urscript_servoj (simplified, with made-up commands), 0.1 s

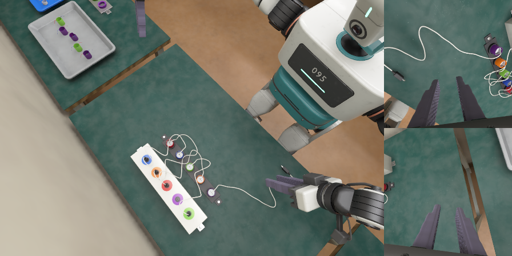R joints 128 78 -106 71 -69 94 -166, 478 -518 971, 33 30 -89, -21 -90 -38, 30. L joints 107 67 -89 121 -69 76 -55, 402 182 907, 14 -41 -90, 92 -29 28, 33. Torso joints 215. Base. Camera 639 80 1562, -17 -28 -95, -83 55 -1
right: servoj([2.2334, 1.3572, -1.8488, 1.2451, -1.2126, 1.6457, -2.9032])
right: rq_move(196)
left: servoj([1.8624, 1.1706, -1.5486, 2.1169, -1.2049, 1.3243, -0.9594])
left: rq_move(190)
set_torso([0.215])
set_base([0.000, 0.000, 0.0000])

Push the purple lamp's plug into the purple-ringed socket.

right: servoj([2.2333, 1.3572, -1.8490, 1.2463, -1.2139, 1.6454, -2.9022])
left: servoj([1.8233, 1.3007, -1.5354, 2.1778, -1.1227, 1.2810, -0.9359])
left: rq_move(184)
